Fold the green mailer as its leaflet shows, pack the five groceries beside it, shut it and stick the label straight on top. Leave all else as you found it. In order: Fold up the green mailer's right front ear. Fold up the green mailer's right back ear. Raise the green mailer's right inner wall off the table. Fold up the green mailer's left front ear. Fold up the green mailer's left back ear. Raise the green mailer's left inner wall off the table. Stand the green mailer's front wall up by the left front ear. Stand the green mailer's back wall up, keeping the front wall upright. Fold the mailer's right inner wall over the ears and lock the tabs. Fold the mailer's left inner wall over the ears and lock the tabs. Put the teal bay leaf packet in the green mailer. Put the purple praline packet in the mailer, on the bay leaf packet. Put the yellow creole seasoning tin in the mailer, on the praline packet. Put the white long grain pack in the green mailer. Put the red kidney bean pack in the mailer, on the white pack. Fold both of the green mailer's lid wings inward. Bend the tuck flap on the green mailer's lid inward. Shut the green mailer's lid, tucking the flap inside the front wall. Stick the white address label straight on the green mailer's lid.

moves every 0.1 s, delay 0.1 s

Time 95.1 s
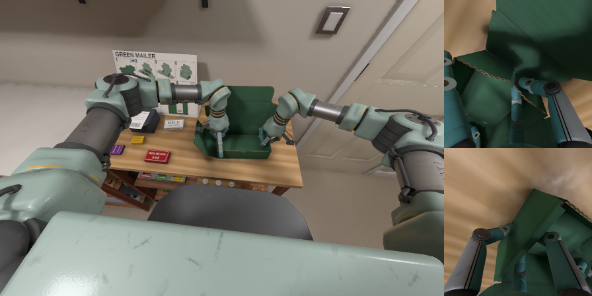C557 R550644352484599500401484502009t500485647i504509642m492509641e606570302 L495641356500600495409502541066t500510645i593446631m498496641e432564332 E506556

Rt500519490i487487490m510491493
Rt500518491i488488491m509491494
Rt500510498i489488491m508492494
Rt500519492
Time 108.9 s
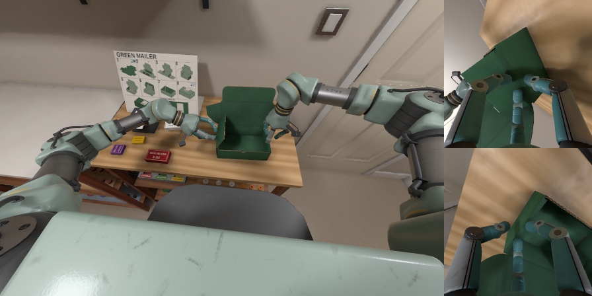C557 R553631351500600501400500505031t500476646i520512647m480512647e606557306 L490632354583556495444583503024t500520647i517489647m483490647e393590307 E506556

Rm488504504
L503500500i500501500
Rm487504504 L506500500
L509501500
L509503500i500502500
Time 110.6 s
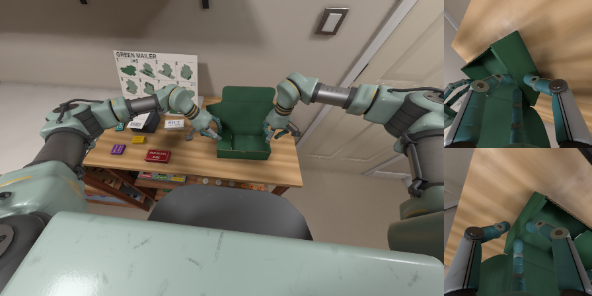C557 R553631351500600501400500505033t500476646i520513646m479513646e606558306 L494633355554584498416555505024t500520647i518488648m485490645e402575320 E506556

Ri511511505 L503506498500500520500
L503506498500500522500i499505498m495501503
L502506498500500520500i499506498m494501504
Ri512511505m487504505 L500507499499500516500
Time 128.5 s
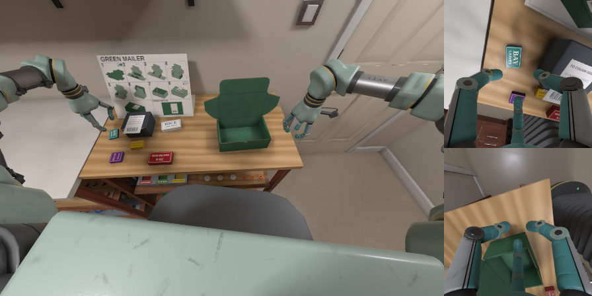C557 R576622351500600500430500428033t500476646i521512647m479512646e617547296 L363628367501600499561500579061t500538647i534481647m467481647e375547300 E506556

L495519499
L500504499501501501500
R501498498 L501498498
hold
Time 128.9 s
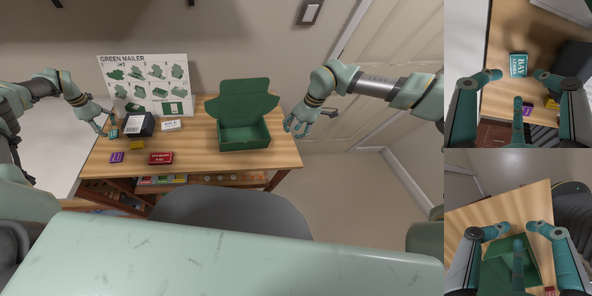C557 R576622351500600500430500428033t500476646i521512647m479512646e617547295 L360636367500600500564500576061t500538647i534481647m467481647e377554302 E506556

hold
hold
R501499499 L502498498
R501498498 L503497498
hold
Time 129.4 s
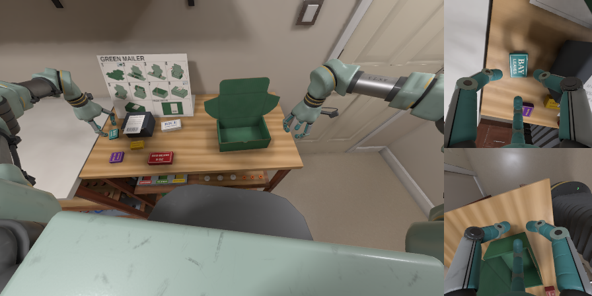C557 R576622351500600500430500428033t500476646i521512647m479512646e617547296 L360636367500600500565500576061t500538647i534481647m467481647e377553302 E506556

hold
hold
hold
L501509498
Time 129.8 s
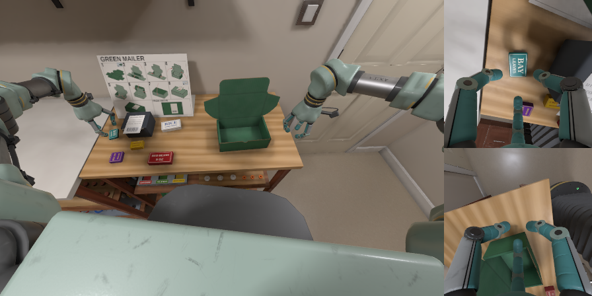C557 R576622351500600500430500429033t500476646i521512647m479512646e617547296 L361636367500600500565500576061t500538647i534481647m467481647e377553302 E506556

L500520497
L500529497
L500530498
L501524498
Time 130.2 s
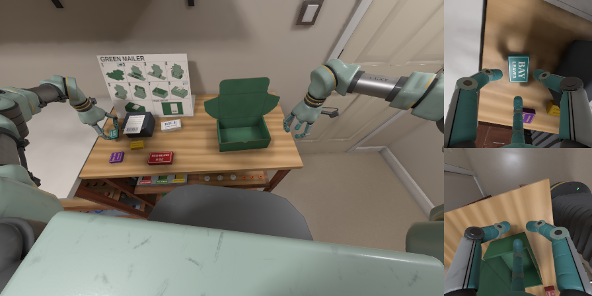C557 R576622351500600500430500428033t500476646i521512647m479512646e617547296 L360643367500600500565500576061t500538647i534481647m467481647e378557303 E506556

L502516498
L501507498
hold
hold
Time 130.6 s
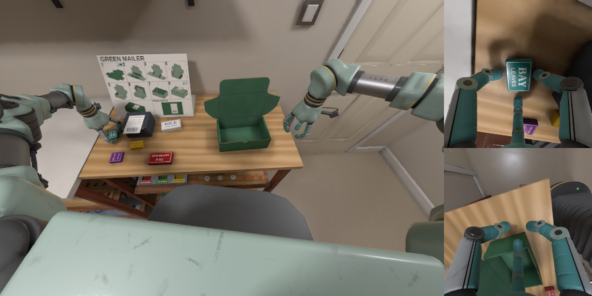C557 R576622351500600500430500428033t500476646i521512647m479512646e617547295 L360649367500600500565500576061t500538647i534481647m467481647e380562305 E506556

hold
Lt500495500i496502500m505503500
Lt500488500i490506500m510506500
Lt500495499i494503499m506503499
Lt500497499
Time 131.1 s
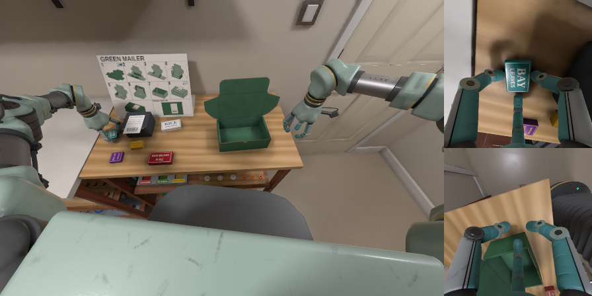C557 R576622351500600500430500428033t500476646i521512647m479512646e617547295 L360649367500600500565500576048t500531647i529484647m472484647e380562305 E506556

Lt500496499i496503499m504502499
Lt500490498i491506497m510506497
Lt500486496i485510494m515509494
Lt500486495i483513493m515508494
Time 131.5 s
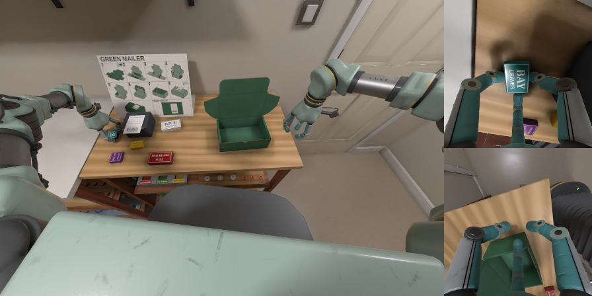C557 R576622351500600500430500428033t500476646i521512647m479512646e617547296 L360649367500600500565500576041t500529646i526483647m478487645e380562305 E506556

L502497498m512507495
L502493498
L501486498m511506495
L501470498i485513493
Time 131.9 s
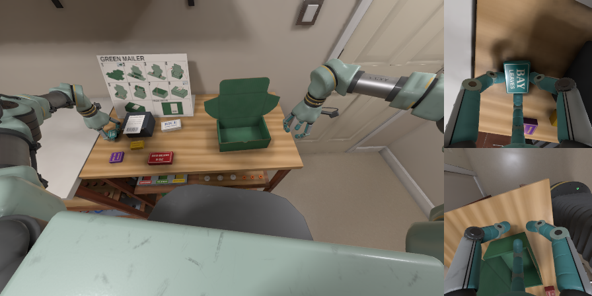C557 R576622351500600500430500428033t500476646i521512647m479512646e617547295 L361648367500600500565500576039t500529646i526483646m480488645e380562305 E506556

L501458498
L501464498
hold
hold
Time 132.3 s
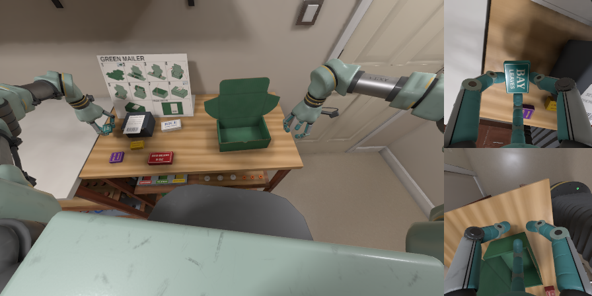C557 R576622351500600500430500428033t500476646i521512647m479512646e617547296 L360637367500600500565500576039t500529646i526484646m480488645e377555302 E506556

R501500499 L502498499i485514493
hold
L502494498
L505474497
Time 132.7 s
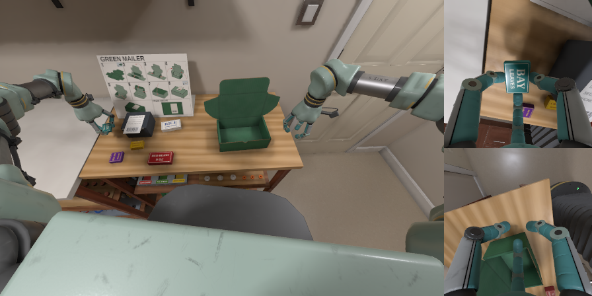C557 R576622351500600500430500428033t500476646i521512647m479512646e617547295 L360637367500600500565500576039t500529646i526484646m480488645e377554302 E506556

L512454497500498500500e496473495
L532455495500492500500e494470492
L553470492500486500500
L568487490499483500500i485515493
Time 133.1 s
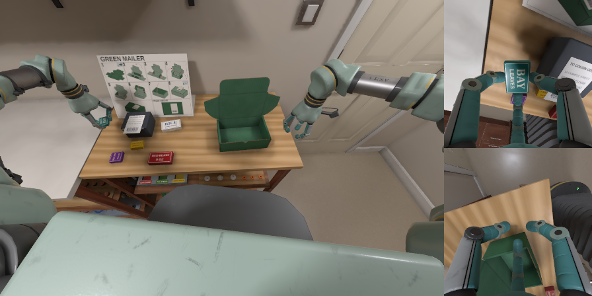C557 R576622351500600500430500428033t500476646i521512647m479512646e617547295 L367625366500600500560500580039t500529646i526484646m480488645e374546299 E506556

L572495490500482500500
L573498491500482500500
L573498491500482499500
L573498490500481499500
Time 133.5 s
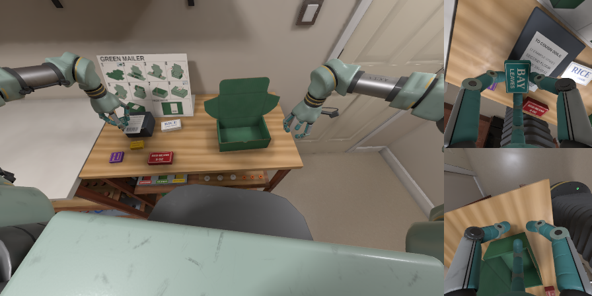C557 R576622351500600500430500428033t500476646i521512647m479512646e617547296 L392623364500600500542500591039t500529646i527485646m480488645e373543298 E506556

L573499489500481499500
L573498490500481500500e523495525
L573498490500482500500
L573498491500482500500
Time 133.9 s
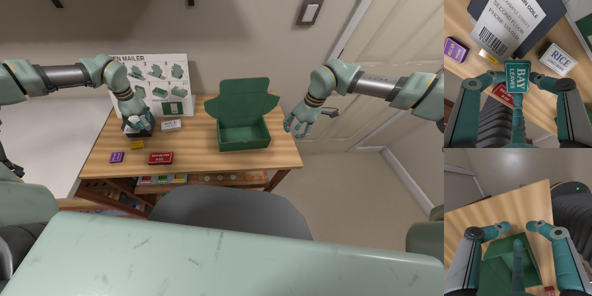C557 R576622351500600500430500428033t500476646i521512647m479512646e617547296 L417623360500600500520500598039t500529646i527485646m480488645e378542303 E506556

L573499490500482499500
L572499490500482499500
L572498490500482499500i485515493m509505496
L572499490500481500500
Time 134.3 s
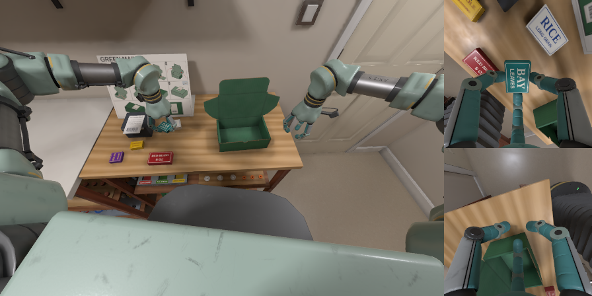C557 R576622351500600500430500428033t500476646i521512647m479512646e617547295 L443623357500600500499500600039t500529646i527485646m480488645e389541313 E506556

L572499490500481500500
L572499493500482499500
L572498497500482499500
L572498503500482499500
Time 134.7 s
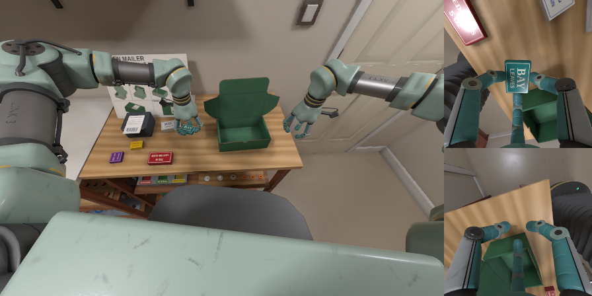C557 R576622351500600500430500428033t500476646i521512647m479512646e617547295 L468623355500600500477500597039t500529646i527485647m481488645e405543324 E506556

L571499508500481500500e566506521
L570499513500482500500
L569501516500482500500m508506497
L563512516500484499500
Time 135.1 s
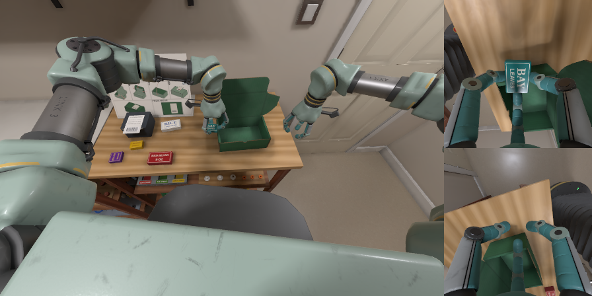C557 R575622351500600500430500429033t500476646i521512647m479512646e617547295 L493623358500600499455500589039t500529646i527485647m481488645e427545331 E506556

L553527514501486499500
L533547508501491499500
L515558504
R498498499 L502552500
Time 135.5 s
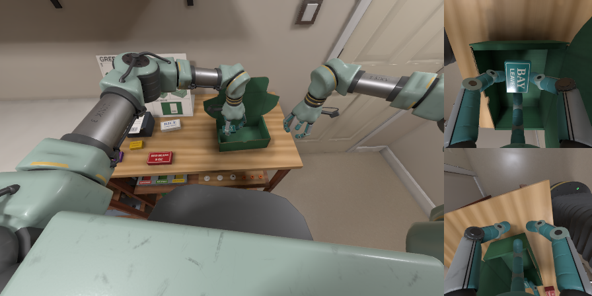C557 R575622351500600500430500429033t500476646i521512647m479512646e616546295 L511634363500600499442501582039t500529646i527485647m481488645e448553333 E506556

L497537499
L498521499t501486495m505504497
L499512499
L499506499
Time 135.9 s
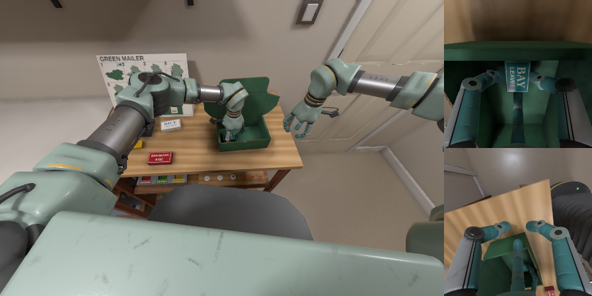C557 R575621351500600500430500428033t500476646i521512647m479512646e617546295 L511647363501600500442501581038t500529646i527485647m482490644e452563332 E506556

hold
Lt501486495m504503498
hold
hold
hold
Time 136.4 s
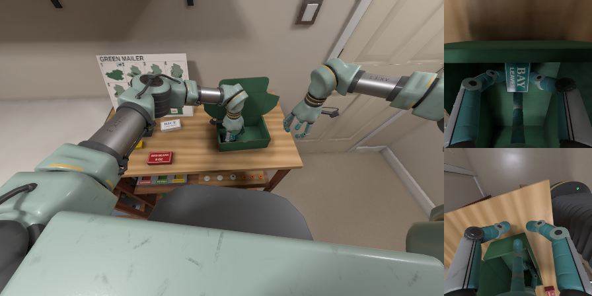C557 R575621351500600500430500428033t500476646i521512647m479512646e616546295 L511648363501600500442500581038t500529646i527485647m482489644e452565332 E506556

hold
L497499499
L496499499t501486495m503503499
hold
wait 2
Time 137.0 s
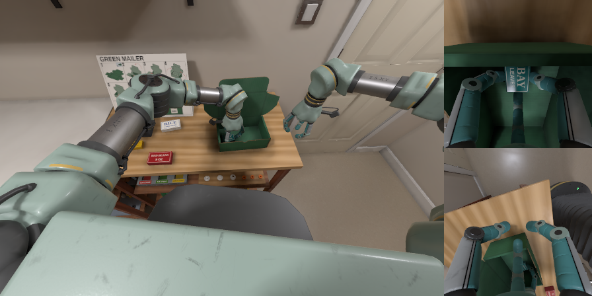C557 R575621351500600500430500428033t500476646i521512647m479512646e616546295 L510648363501600500442500581038t500529646i527485647m481490645e451565332 E506556

L499499498t501489496i487511494m503502498
Lt500496499i496505499m501501500
Lt500501500i501500500m499500500
Lt500502500i502499500m498499500
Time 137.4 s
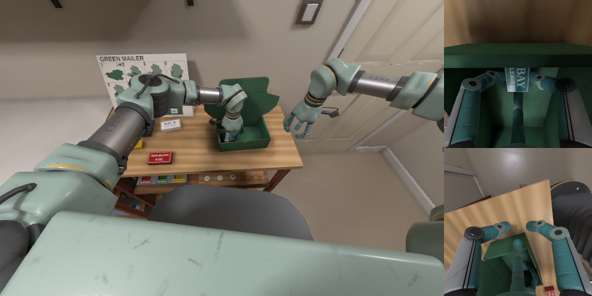C557 R575621351500600500430500428033t500476646i521512647m479512646e616546295 L510648363501600500442500581039t500530647i527484647m480489645e451565332 E506556

Lt500503500i503499500m497498500
Lt500503500i503499500m496497500
Lt500511500i510495500m487492501
Lt500512499i514492499m485491501
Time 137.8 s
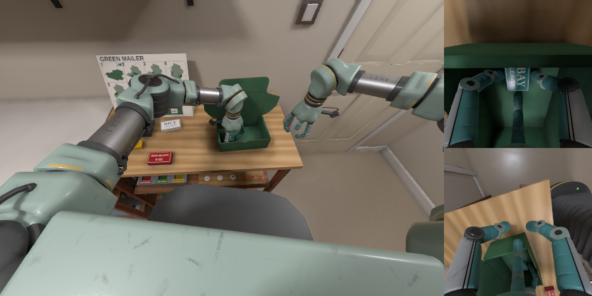C557 R575621351500600500430500428033t500476646i521512647m479512646e616546295 L511648363501600500442500581047t500534647i530483647m477487645e451565332 E506556

Lt500509500i514492499m487492501
Li507496500
Li499501500
Li496503500m498499500
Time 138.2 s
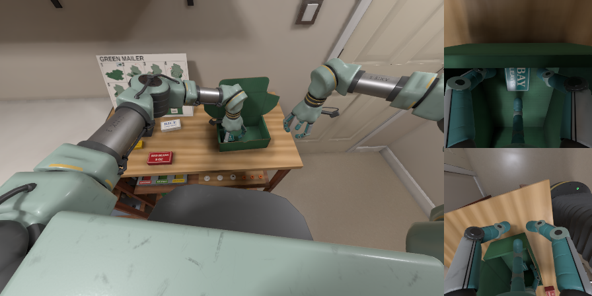C557 R575621351500600500430500428033t500476646i521512647m479512646e616546295 L510648363501600500442500581076t500545647i543475646m463479646e451565332 E506556

L499496499i496502500
L499476499
L498452499
L491435496
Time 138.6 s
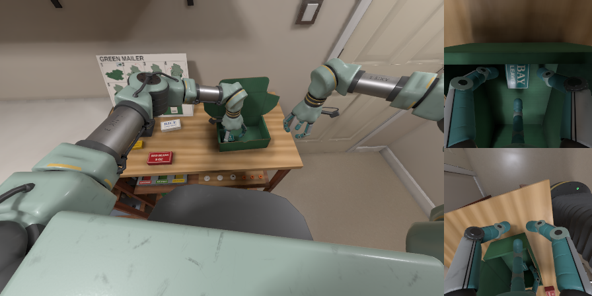C557 R575622351500600500430500428033t500476646i521512647m479512646e616546295 L510644363501600500442500581073t500545647i539477646m462478646e451563332 E506556

L481434490
L463451483
L447472476
L436489472499499501500
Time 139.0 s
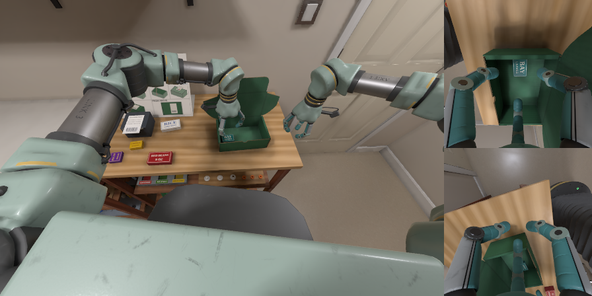C557 R575621351500600500430500428033t500476646i521512647m479512646e616546295 L502624360501600501442500581073t500545647i539477646m462478646e441549333 E506556

L432496470
L432498471
L431499474
L430499479
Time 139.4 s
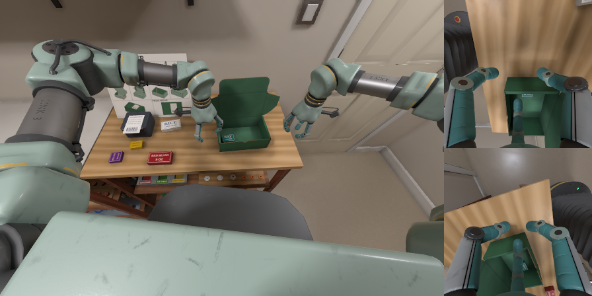C557 R576621351500600500430500428033t500476646i521512647m479512646e617546295 L479623350500600500441500581073t500545647i539477646m462478646e418545329 E506556

L428499483
L428499487500499500500
L427499489
L427499490e450496459
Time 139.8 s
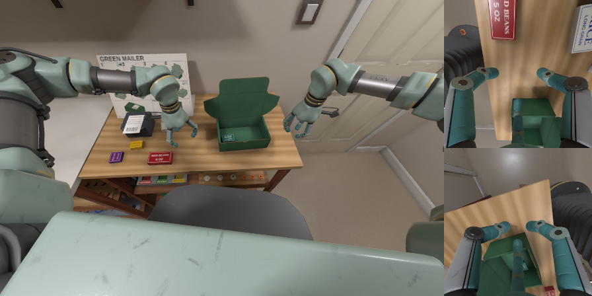C557 R576621351500600500430500428033t500476646i521512647m479512646e617547295 L454623345501600501441500581073t500545647i539477646m462478646e395544318 E506556

L427499490
L428498490
L428499490
L428499490
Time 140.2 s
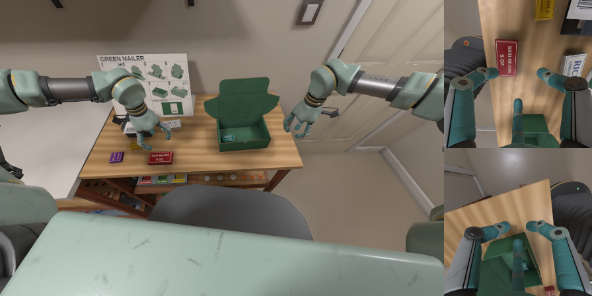C557 R576622351500600500430500428033t500476646i521512647m479512646e617547296 L428623342501600500441500580073t500545647i539477646m462478646e376544302 E506556

L428499490500499501500
L428499490
L428499490
L429499490
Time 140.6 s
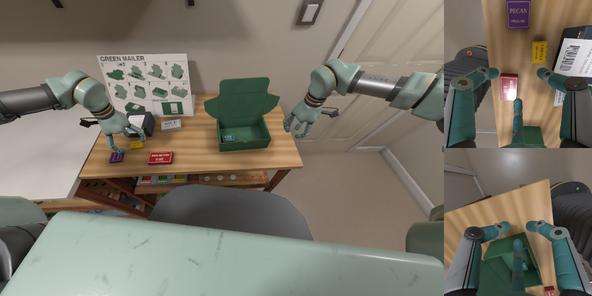C557 R576622351500600500430500428033t500476646i521512647m479512646e617547296 L403623339501600500440500580073t500545647i539477646m462478646e364546284 E506556

L431503490
L446521492
L465540495e499507499
L484538497e502505508
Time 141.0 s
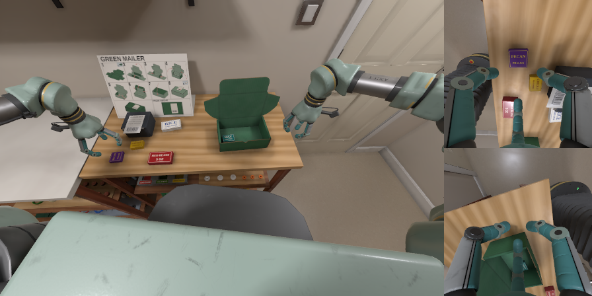C557 R576621351500600500430500428033t500476646i521512647m479512646e617547296 L380627336501600500440500580073t500545647i539477646m462478646e359549271 E506556

L495521499e502502508
Le501501505
hold
L501497498
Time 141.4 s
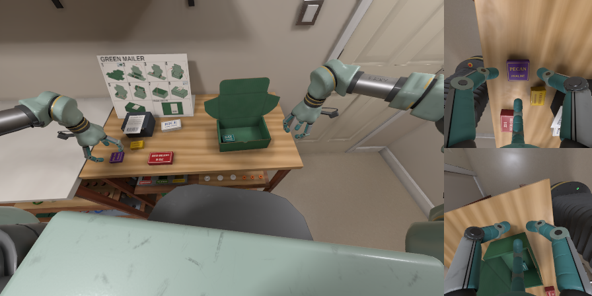C557 R576622351500600500430500428033t500476646i521512647m479512646e617547296 L378636336500600500440500580073t500545647i539477646m462478646e359551272 E506556

hold
hold
L502498499
L503497500
hold
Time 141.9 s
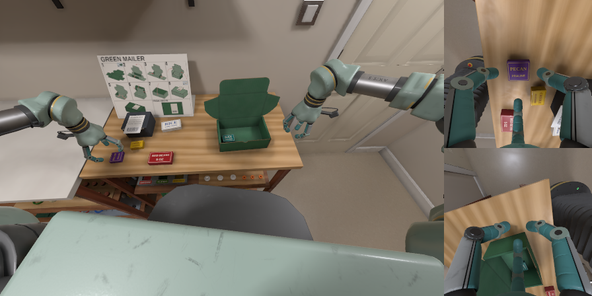C557 R576622351500600500430500428033t500476646i521512647m479512646e617547296 L378636336500600500440500580073t500545647i539477646m462478646e359551272 E506556

hold
hold
L501500499
L501510499500499500500
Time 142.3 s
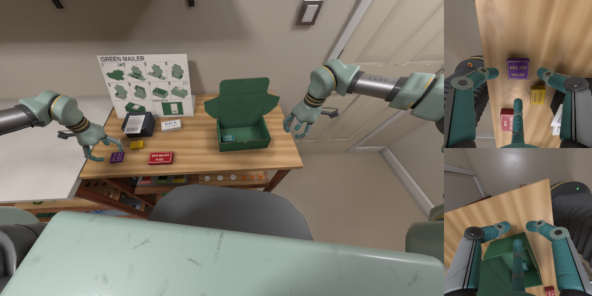C557 R576622351500600500430500428033t500476646i521512647m479512646e617547296 L378635336500600500440500580073t500545647i539477646m462478646e359551272 E506556

L500521498
L500529498
L500530498
L501524499
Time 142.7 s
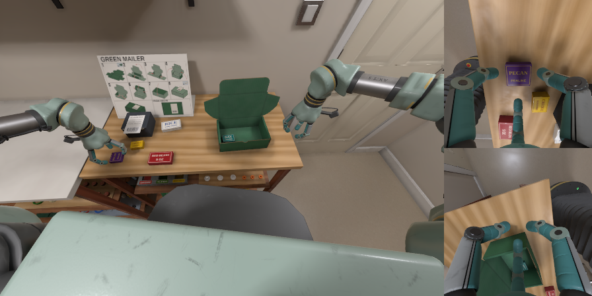C557 R576622351500600500430500428033t500476646i521512647m479512646e617547296 L378643336500600500439500579073t500545647i539477646m462478646e360552274 E506556

L501516499
hold
hold
hold
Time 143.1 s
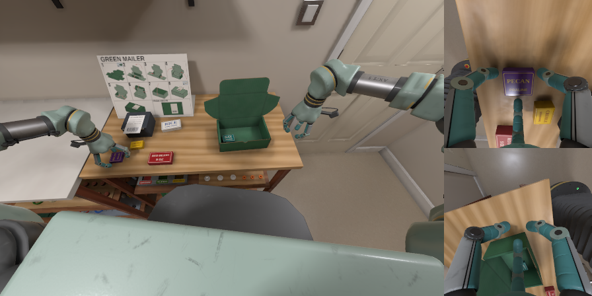C557 R576622351500600500430500428033t500476646i521512647m479512646e617547296 L378649336500600500439500579073t500545647i539477646m462478646e361554277 E506556

hold
Lt500491500i493504500m507504500
Lt500488500i490506500m510506500
Lt500493500i493504500m506503500
Lt500496499i495503499m505503499
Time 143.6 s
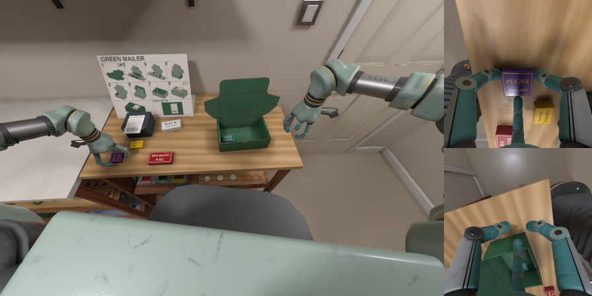C557 R576622351500600500430500428033t500476646i521512647m479512646e617547296 L378649336500600500439500579058t500537647i533480647m468482646e361554277 E506556

Lt500492497i490507497m509505497
Lt500487496i484511495m515509495
L501496499i485511495
L501491499i485512495m510506497
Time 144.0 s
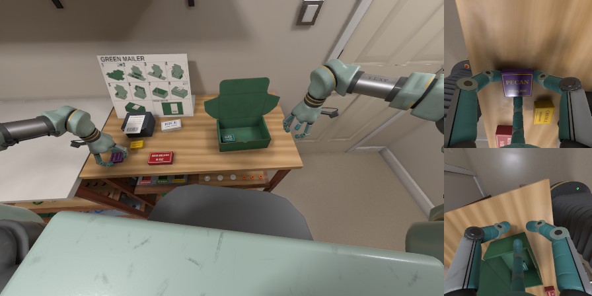C557 R576622351500600500430500428033t500476646i521512647m479512646e617547296 L378649336500600500439500579052t500535646i531480646m473485645e361554277 E506556

L501479499m510505497
L501463499i486512495
L501460498
L501472498
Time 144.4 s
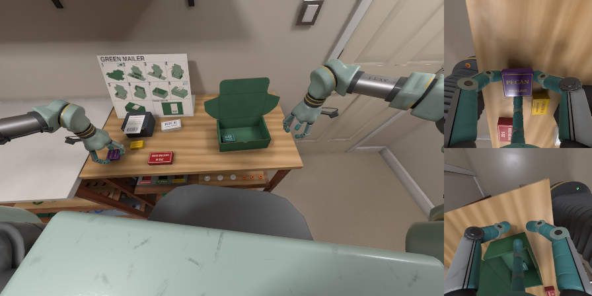C557 R576622351500600500430500428033t500476646i521512647m479512646e617547296 L378641336500600500439500579052t500535646i531481646m474485645e360553274 E506556

hold
hold
hold
hold
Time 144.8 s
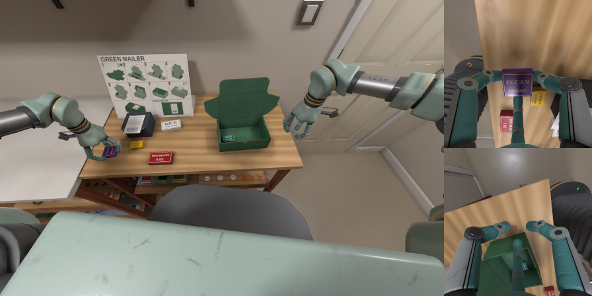C557 R576622351500600500430500428033t500476646i521512647m479512646e617547296 L378637336500600500439500579052t500535646i531481646m474485645e359551272 E506556

L506474500i486513495
L514453501
L534453506500500500500e505486511
L554471510e512485530
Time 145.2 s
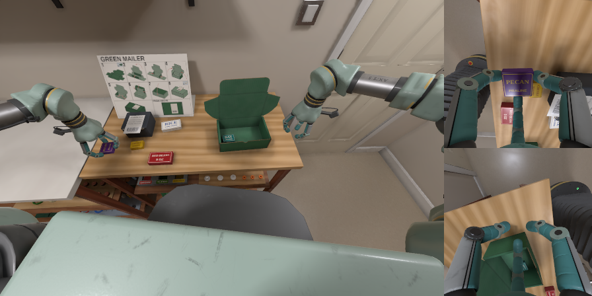C557 R576622351500600500430500428033t500476646i521512647m479512646e617547296 L381627336500600501439500579052t500535646i531481646m474485645e359550271 E506556

L568488514499501500500e519486545
L573496515e524488550
L574498514i486513495m509505497
L573499513500501500500
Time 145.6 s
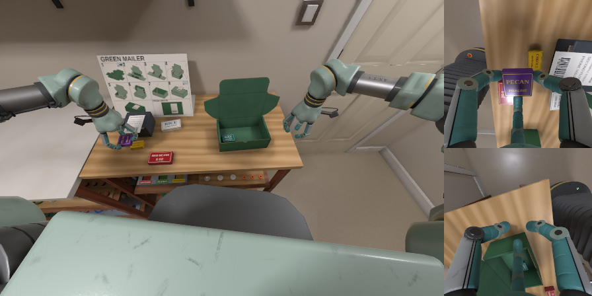C557 R576622351500600500430500429033t500476646i521512647m479512646e617547296 L403623341500600500440500580052t500535646i532481646m474485645e364545283 E506556

L573498514
L573498513
L574498514500501499500i486514494
L574498514
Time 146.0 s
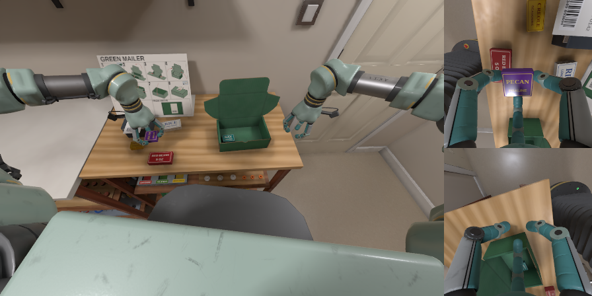C557 R576622351500600500430500429033t500476646i521512647m479512646e617547296 L429623347500600500440500580052t500535646i532482646m474485645e376543301 E506556

L574499514500501499500e553500546
L573499514501501499500
L573499514
L573498514501501500500
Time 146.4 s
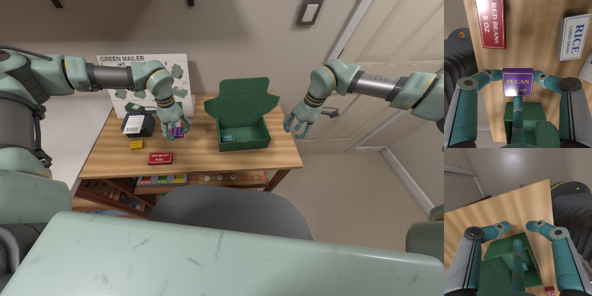C557 R576622351500600500430500428033t500476646i521512647m479512646e617547295 L455623352500600500441500581052t500536646i532482646m474485645e393543317 E506556

L573498514500501500500
L573498514
L572499514500501499500
L572500514t500487496i486514494m507506497
